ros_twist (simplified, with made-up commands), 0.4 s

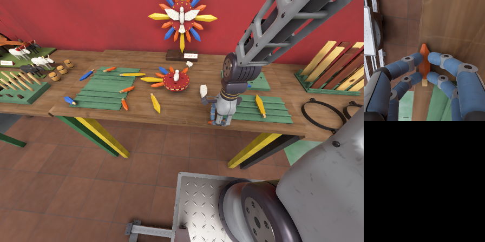R 625 70 859, -1 1 -100, 99 15 -1, 7, tips 18 -9 145, 18 13 145, -18 11 145, -18 -11 145. Base. Camera 306 197 1299, 56 6 -83, 10 -100 0

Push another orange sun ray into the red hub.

twist: {linear: {x: 0.002, y: 0.002, z: 0.043}, angular: {x: 0.00, y: 0.00, z: 0.04}}
gripper: {position: 0.000}
thumb: {thumb_x: 0.000, thumb_y: 0.011, thumb_z: -0.009}
index: {index_x: 0.000, index_y: -0.014, index_z: -0.012}
middle: {middle_x: 0.000, middle_y: -0.014, middle_z: -0.014}
ring: {ring_x: 0.000, ring_y: 0.014, ring_z: -0.015}
cmd_vel: {linear: {x: 0.000, y: 0.000}, angular: {z: 0.000}}
